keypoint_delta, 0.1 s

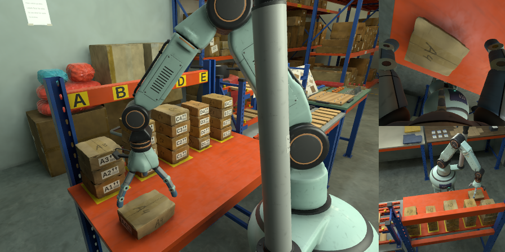R -144 443 583, 1 100 1, 72 -2 70, 142, tips 0 -91 141, 79 46 141, -79 45 141. Base. Camera 545, -1 37 93, 100 2 0

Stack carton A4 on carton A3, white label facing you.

R493515487493497501501503493t500501500i501500500m500500500 B500500500
